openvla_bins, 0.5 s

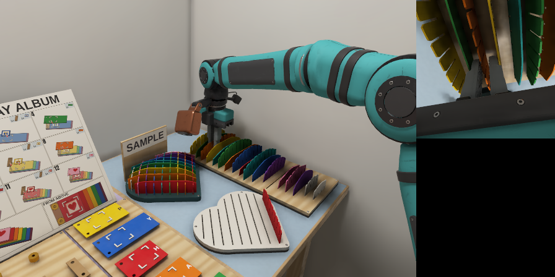R 19 14 986, -3 90 44, 76 30 -58, 12. Base. Camera 482, 3 -90 -44

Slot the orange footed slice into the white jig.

128 128 128 128 128 128 0 128 128 128
